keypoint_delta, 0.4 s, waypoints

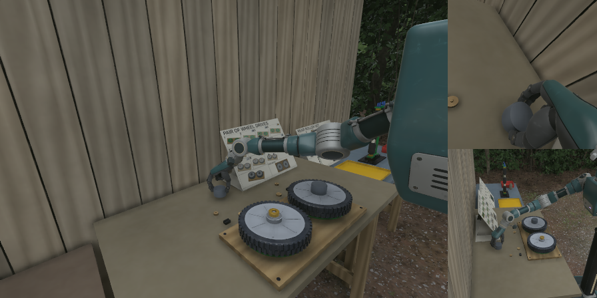R -42 454 845, 0 100 0, -94 0 35, 49, tips 15 15 124, 24 79 126, 6 80 125, -10 40 60, -21 40 55. Base. Camera 501, -2 31 95, 100 5 0

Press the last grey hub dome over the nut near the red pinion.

R534433447489499512512500489t501517497i499490499m500490498r500501497l500501498 B500500500
